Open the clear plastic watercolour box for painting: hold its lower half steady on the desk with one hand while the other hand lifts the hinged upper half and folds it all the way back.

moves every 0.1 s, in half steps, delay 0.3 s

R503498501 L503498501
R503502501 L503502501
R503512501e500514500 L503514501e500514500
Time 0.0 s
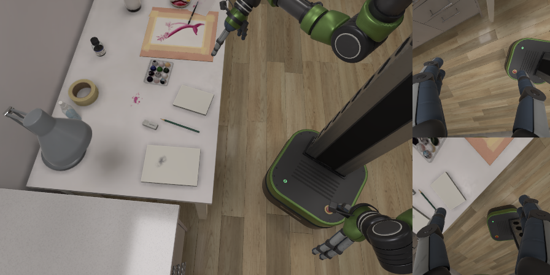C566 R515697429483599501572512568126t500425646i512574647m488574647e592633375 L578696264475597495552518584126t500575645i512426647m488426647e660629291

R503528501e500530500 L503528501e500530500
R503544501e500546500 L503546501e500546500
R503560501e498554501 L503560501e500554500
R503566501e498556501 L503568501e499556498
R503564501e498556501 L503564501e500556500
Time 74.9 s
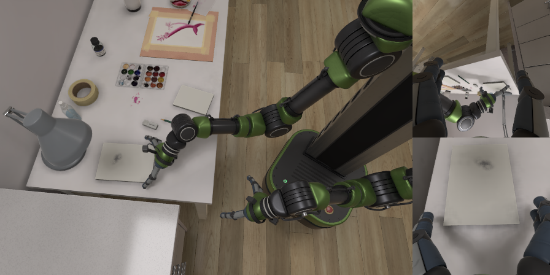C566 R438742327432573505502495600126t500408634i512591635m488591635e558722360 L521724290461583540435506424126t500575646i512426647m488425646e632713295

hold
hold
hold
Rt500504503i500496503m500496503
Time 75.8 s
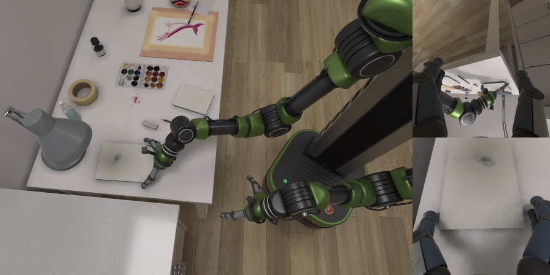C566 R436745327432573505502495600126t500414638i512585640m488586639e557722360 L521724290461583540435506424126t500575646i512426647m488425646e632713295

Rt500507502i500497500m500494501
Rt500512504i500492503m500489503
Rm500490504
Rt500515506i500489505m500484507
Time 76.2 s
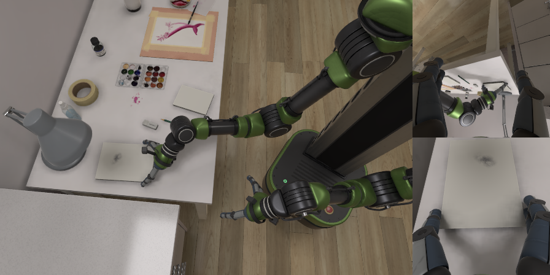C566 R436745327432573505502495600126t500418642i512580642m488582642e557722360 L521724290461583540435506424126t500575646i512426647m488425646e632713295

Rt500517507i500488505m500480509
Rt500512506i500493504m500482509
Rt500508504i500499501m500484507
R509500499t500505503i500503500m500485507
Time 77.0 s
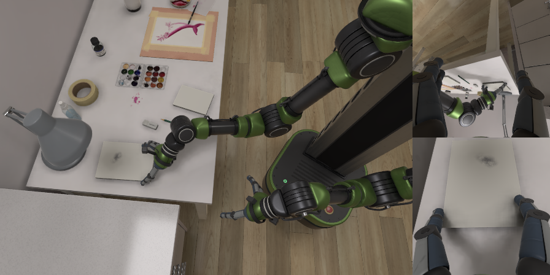C566 R437744327432573505502495600126t500422644i512568649m488582643e558722360 L521724290461583540435506424126t500575646i512426647m488425646e632712295

R585500495t500510504m500483507
R591500493i500501500
R594500494t500509504
R595500493t500507503i500502499m500484507
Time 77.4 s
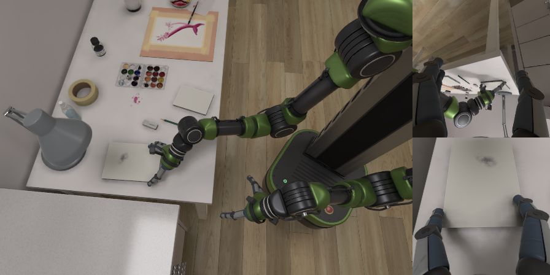C566 R444744327432573505502495600126t500422644i512565650m488582643e563724361 L521724290461583540435506424126t500575646i512426647m488425646e632713295

R595500493i500503499
R597500494t500507503i500503499m500485506
R594500494t500506503i500504499m500487506
R589500494m500488505
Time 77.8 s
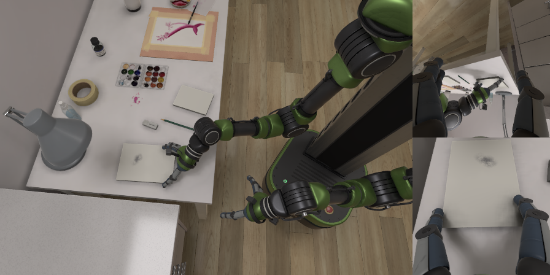C566 R458744326432573505502495600126t500421644i512566649m488582643e575728363 L521724290461583540435506424126t500575646i512426647m488425646e632712295

R580500495t500506503i500503499m500489505
R562500496t500506502i500503499m500490504
R546500497m500491504
Rt500505502
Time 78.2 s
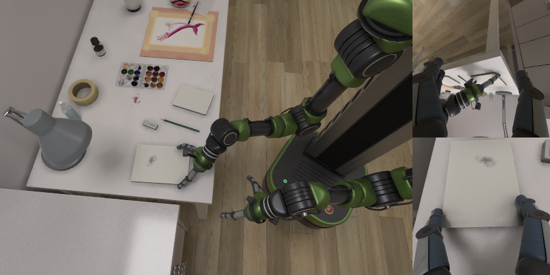C566 R472744325432573505502495600126t500421644i512570648m488581644e587730365 L521724290461583540435506424126t500575646i512426647m488425646e632712295

R516500499
R507500500t500507503i500498500m500487505
Rt500510504i500496501m500485506
Rm500487505
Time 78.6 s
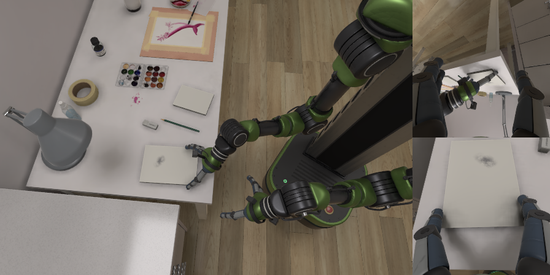C566 R479744324432573505502495600126t500421643i512572648m488582643e594731368 L521724290461583540435506424126t500575646i512426647m488425646e632712295

Rt500509504
Rt500506503i500499500m500490504
Rt500502501i500501500m500497502
Rt500499500i500502500m500501500
Rt500498499i500504499m500502499
Rt500497498i500504498m500502498
Rt500496497i500505497m500503497
Rt500488491i500516491m500509493
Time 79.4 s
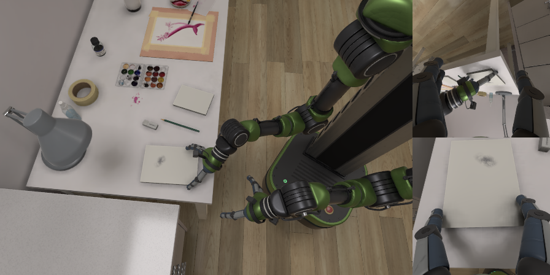C566 R479744324432573505502495600126t500420643i512570648m488583643e594731368 L521724290461583540435506424126t500575646i512426647m488425646e632712295

Rt500490493i500517490m500507494
Rt500493495
Rt500499499m500501499
hold
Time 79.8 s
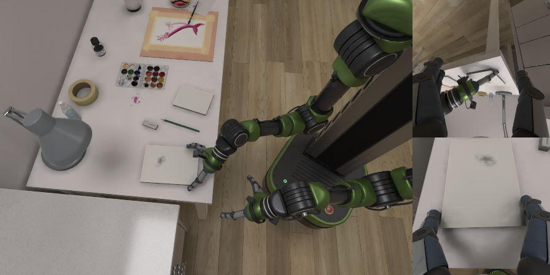C566 R479744324432573505502495600126t500410636i512582642m488590637e594731368 L521724290461583540435506424126t500575646i512426647m488425646e632712295

Rm500499500
Ri500501499
Rm500499500
R503496501
R503492501
R503482501
R504468502
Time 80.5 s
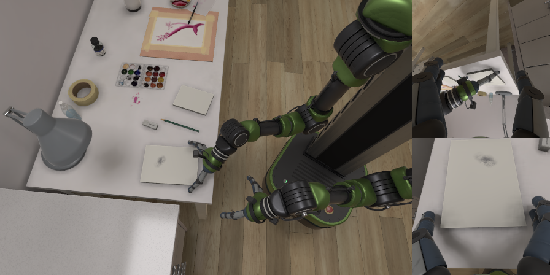C566 R479744324432573505502495600126t500409636i512590637m488590636e594731368 L521724290461583540435506424126t500575646i512426647m488425646e632712295

R505452504
R509436506
R512424511
R516418513
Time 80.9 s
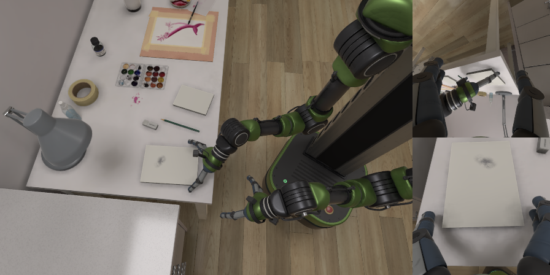C566 R479742324432573505502495600126t500409636i512590636m488590636e593731367 L521724290461583540435506424126t500575646i512426647m488425646e632712295

R521420517
R522426519
R522434519
R518448517
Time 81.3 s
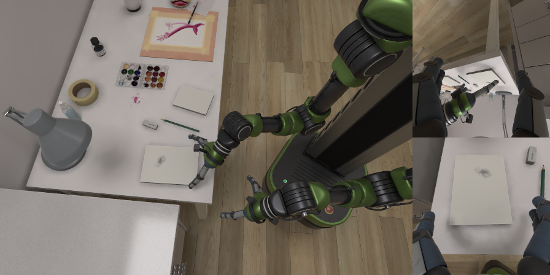C566 R481730326432573505502495600126t500409636i512590636m488590636e590731366 L521724290461583540435506424126t500575646i512426647m488425646e632712295

R515464512
R510480508
hold
hold
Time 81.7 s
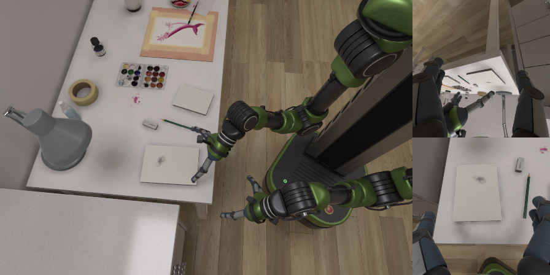C566 R484721328432573505502495600126t500409636i512590636m488590636e588730366 L521724290461583540435506424126t500575646i512426647m488425646e632712295

hold
hold
hold
hold
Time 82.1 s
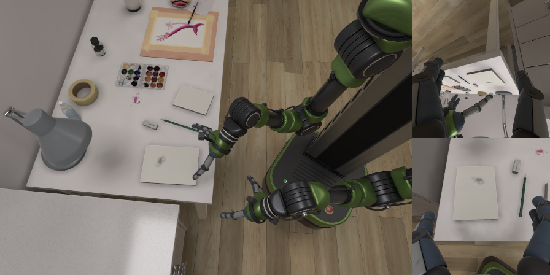C566 R485719329432573505502495600126t500409636i512590636m488590636e588730366 L521724290461583540435506424126t500575646i512426647m488425646e632712295

hold
hold
hold
hold
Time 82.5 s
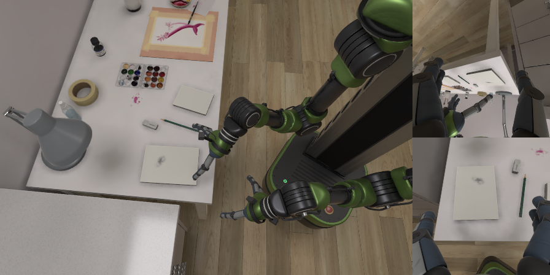C566 R485719329432573505502495600126t500409636i512590636m488590636e588730366 L521724290461583540435506424126t500575646i512426647m488425646e632712295

hold
hold
hold
hold
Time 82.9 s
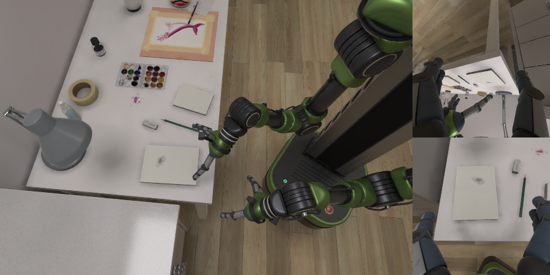C566 R485719329432573505502495600126t500409636i512590636m488590636e588730366 L521724290461583540435506424126t500575646i512426647m488425646e632712295

done
